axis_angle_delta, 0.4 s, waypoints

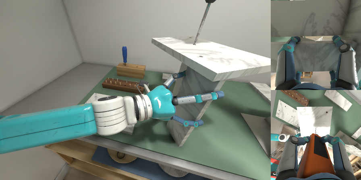R 506 -73 456, 1 2 -100, -27 -96 -2, 37, tips 0 -26 122, 24 0 122, 0 24 122, -26 0 122. L 387 -76 206, 49 -87 0, 60 34 72, 118, tips 0 64 125, 60 0 125, 0 -68 123, -65 0 124. Base. Head 14 39. Camera 157 22 386, 76 19 -62, 25 -97 0

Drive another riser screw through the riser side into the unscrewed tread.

right position: 0.3 -0.1 -2.0; rotation: -0.14 0.84 -0.52 1.2; gripper: 2.2; thumb: 0.0 3.8 -2.8; index: -4.6 0.2 -4.3; middle: 0.1 -4.6 -4.4; ring: 4.8 0.2 -4.4
left position: 0.2 -0.1 0.0; rotation: 0.98 0.05 -0.20 0.5; gripper: 10.3; thumb: -0.2 -4.9 -0.5; index: -6.0 0.1 -1.4; middle: -1.2 6.5 -1.0; ring: 7.6 0.0 -2.1
base: 0.0 0.0 0.0
